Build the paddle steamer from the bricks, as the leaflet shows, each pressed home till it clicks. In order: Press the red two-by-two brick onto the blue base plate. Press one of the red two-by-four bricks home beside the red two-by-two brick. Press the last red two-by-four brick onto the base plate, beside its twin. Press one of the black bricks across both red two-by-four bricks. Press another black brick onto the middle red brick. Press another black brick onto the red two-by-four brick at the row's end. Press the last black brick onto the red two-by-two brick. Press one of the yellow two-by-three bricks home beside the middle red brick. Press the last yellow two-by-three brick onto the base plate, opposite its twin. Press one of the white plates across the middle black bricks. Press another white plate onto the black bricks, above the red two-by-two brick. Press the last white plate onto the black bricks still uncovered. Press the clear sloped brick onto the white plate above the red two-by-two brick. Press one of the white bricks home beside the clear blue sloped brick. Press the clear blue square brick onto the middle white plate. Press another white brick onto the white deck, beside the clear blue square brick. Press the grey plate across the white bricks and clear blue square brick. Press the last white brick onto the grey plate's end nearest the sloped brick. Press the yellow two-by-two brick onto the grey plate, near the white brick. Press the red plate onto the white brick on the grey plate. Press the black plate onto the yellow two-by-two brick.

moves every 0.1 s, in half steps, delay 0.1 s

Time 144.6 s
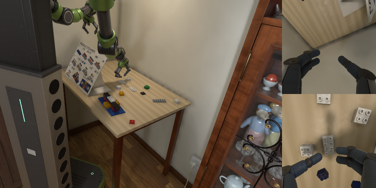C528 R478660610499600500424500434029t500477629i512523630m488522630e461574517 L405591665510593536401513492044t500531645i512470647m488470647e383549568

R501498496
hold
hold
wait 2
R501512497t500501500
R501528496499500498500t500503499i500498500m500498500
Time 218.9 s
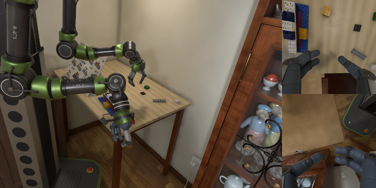C528 R493636395499599488448509585025t500478630i512520630m488520630e399583405 L509632532501600503582497557044t500531645i512470646m488470646e408585518

L638458556503496494500
L633466554504496495500
L624474550506496494500
L601486542504496495500
L573496531
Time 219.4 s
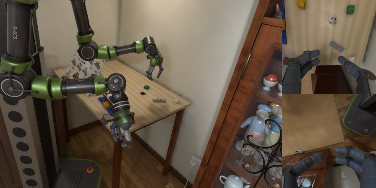C528 R493636395499599488448509585025t500478630i512520630m488520630e399583405 L537624543504600506580494560044t500531645i512470646m488470646e436584520

L541500517503498496500
hold
hold
L500498500
hold
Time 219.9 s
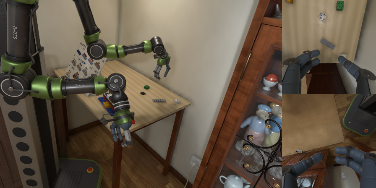C528 R493636395499599488448509585025t500478630i512520630m488520630e399583405 L547624547506600507579491560044t500531645i512470646m488470646e445581522

hold
R500504500 L498504501
R498514501e500516500 L497514499e500516500
R497532499e500534500 L497532499e500534500
R497550499e500550500 L497550499e500550500
R497566499e500556500 L497564499e500556500
